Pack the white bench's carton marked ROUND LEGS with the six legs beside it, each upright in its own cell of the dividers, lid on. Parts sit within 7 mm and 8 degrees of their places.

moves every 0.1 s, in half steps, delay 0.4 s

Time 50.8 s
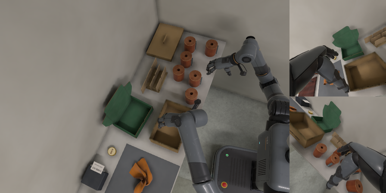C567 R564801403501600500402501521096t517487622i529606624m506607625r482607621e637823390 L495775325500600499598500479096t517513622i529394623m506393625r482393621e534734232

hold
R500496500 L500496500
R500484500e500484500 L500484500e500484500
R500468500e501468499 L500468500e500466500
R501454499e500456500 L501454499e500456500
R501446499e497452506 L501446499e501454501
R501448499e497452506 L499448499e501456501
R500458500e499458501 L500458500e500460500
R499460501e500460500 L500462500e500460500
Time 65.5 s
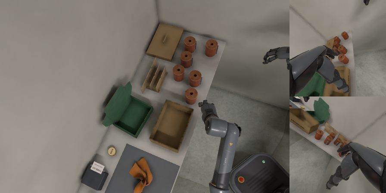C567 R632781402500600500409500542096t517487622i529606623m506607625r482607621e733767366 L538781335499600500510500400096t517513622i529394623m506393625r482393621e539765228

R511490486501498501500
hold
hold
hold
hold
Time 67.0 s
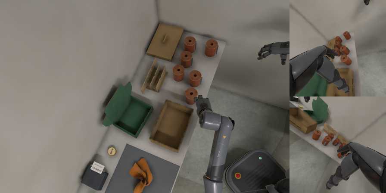C567 R627781410500600500409500541096t517487622i529606623m506607625r482607621e727767374 L533781343499600500510500400096t517513622i529394623m506393625r482393621e533765236

B560499497
B557499499
B552500501
B545500501
B534500500
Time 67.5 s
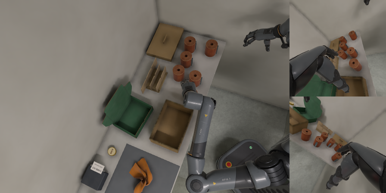C567 R609782438500600500409500543096t517487622i529606623m506607625r482607621e712767397 L514782373500600500508500400096t517513622i529394623m506393625r482393621e516765262

B521500500
B509500501
B505500508
B508500520
L497500497 B514500537
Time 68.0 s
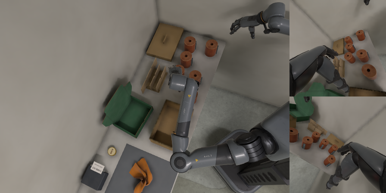C567 R598783454500600499409501542096t517487622i529606623m506607625r482607621e699767415 L503783389500600499508499400096t517513622i529394623m506393625r482393621e504765279

R489504506 B521501550
B526501560
R492502500 B529502566
L499500496 B531502570
B532502574
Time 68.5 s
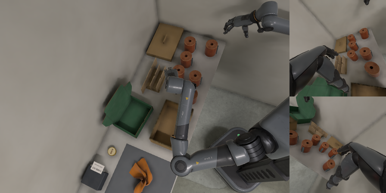C567 R577782454500600500405500532096t517487622i529606623m506607625r482607621e685767426 L491782378500600500520500402096t517513622i529394623m506393625r482393621e503765272

B532502573
B531502570
B529502563
B524501554
B519501544
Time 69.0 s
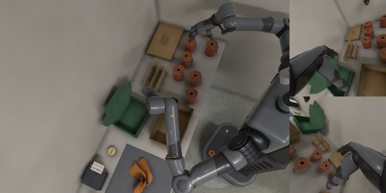C567 R532782448500600500400500508096t517487622i529606623m506607625r482607621e639767449 L467782353500600500543500410096t517513622i529394623m506393625r482393621e505765252

L507496501 B514501531
R507498501 B508500517
R506500503 L504498504
hold
hold
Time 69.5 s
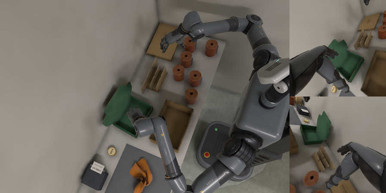C567 R497782435500600500401500488096t517487622i529606623m506607625r482607621e604767457 L452782329500600500560500420096t517513622i529394623m506393625r482393621e510765238

hold
hold
R497500500
hold
hold
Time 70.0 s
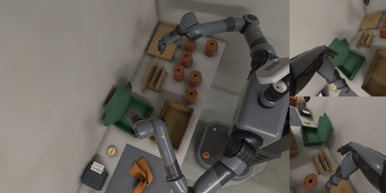C567 R498782436500600500401500488096t517487622i529606623m506607625r482607621e603767457 L453782330500600500560500420096t517513622i529394623m506393625r482393621e510765238

hold
hold
hold
Lr501506501
Lr503532498
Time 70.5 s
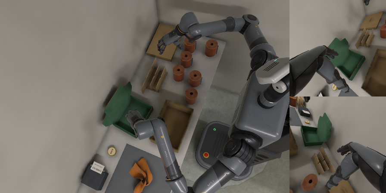C567 R497782436500600500401500488096t517487622i529606623m506607625r482607621e603767457 L453782330500600500560500420096t517513622i529394623m506393625r482393621e510765238

Lr505561475
Lr504556454
Lr502532450
hold
hold
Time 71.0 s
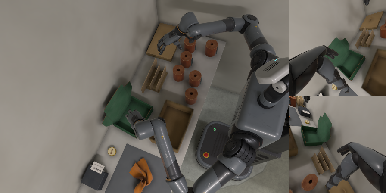C567 R497782436500600500401500488096t517487622i529606623m506607625r482607621e603767457 L452782330500600500560500420096t517513622i529394623m506393625r486442609e510765238

Lr500500496
hold
Rr501494501
Rr503467498
Rr505439475
